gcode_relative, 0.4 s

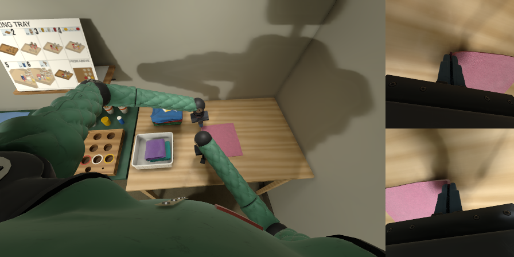R 504 23 824, 5 -13 -99, -33 93 -14, 2. L 719 97 823, 5 -13 -99, 34 -93 14, 3. Base. Camera 132 19 1678, 53 13 -84, 23 -97 0

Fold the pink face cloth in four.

T1 G91 G1 X-14.8 Y16.1 Z7.1 A-0.1 B0.0 C0.3 S0.9
T2 G91 G1 X-14.9 Y16.3 Z8.2 A0.0 B0.0 C0.0 S0.0
